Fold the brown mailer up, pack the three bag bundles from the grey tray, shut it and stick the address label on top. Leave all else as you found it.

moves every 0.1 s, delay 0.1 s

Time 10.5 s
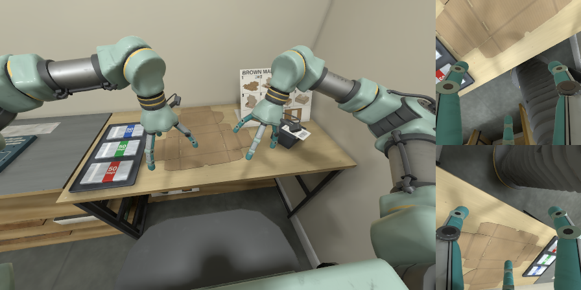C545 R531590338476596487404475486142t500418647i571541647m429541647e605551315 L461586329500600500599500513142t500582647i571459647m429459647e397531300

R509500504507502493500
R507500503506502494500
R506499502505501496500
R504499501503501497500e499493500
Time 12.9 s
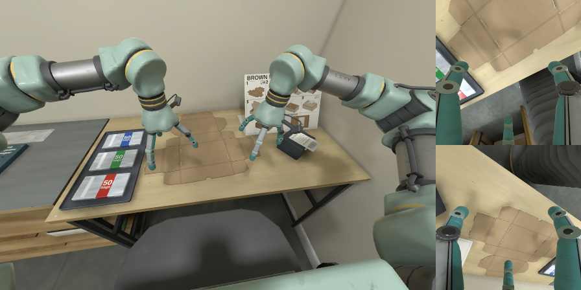C546 R535591340486599497402486487142t500418647i571541647m429541647e606547313 L461587329500600499599500513142t500582647i571459647m429459647e398531299

B523501501
B510500500
hold
hold
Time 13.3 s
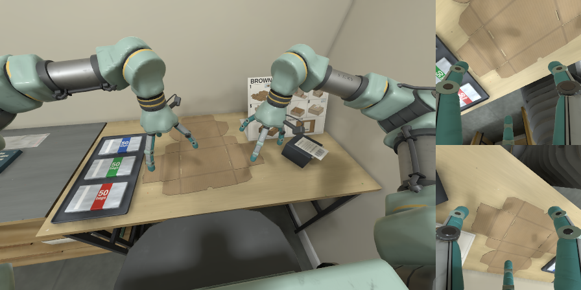C546 R535590339486599498402486487142t500418647i571541647m429541647e607547314 L461586329500600500599500513142t500582647i571459647m429459647e397531300

hold
hold
hold
hold
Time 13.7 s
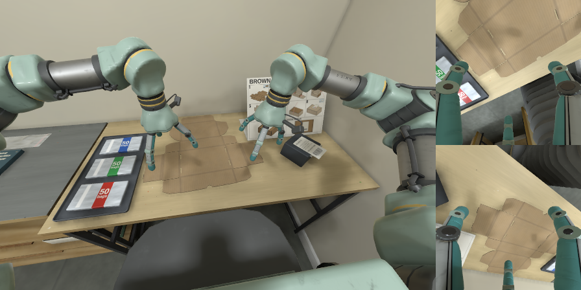C546 R535591340486599498402486487142t500418647i571541647m429541647e606547314 L461586330500600500599500513142t500582647i571459647m429459647e397531300

hold
hold
hold
hold
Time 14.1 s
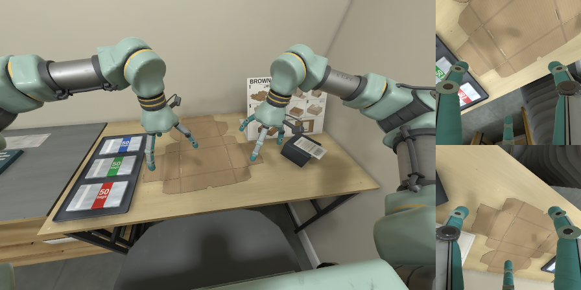C545 R535591340486599498402486487142t500418647i571541647m429541647e606547314 L461586329500600500599500513142t500582647i571459647m429459647e397531300

hold
hold
hold
hold
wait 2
